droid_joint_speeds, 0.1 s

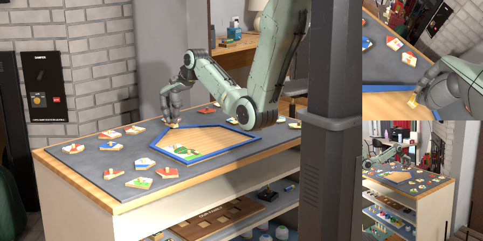R joints 2 15 99 7 -78 -10, 669 18 72, 0 1 -100, 99 14 0, 2, tips 19 45 149, 31 65 150, 9 69 150, -13 49 76. Torso joints 706. Base. Camera -801 851 615, 82 -48 -31, -52 -85 -5

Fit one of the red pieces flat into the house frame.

[0.18, 0.03, -0.19, 0.23, 0.11, -0.41, 1.00, 0.000, 0.000, 0.000, 0.000, 0.000, 0.000, 0.000, 0.000, 0.000, 0.000, 0.000, 0.000, 0.000, 0.000, 0.000, 0.00]
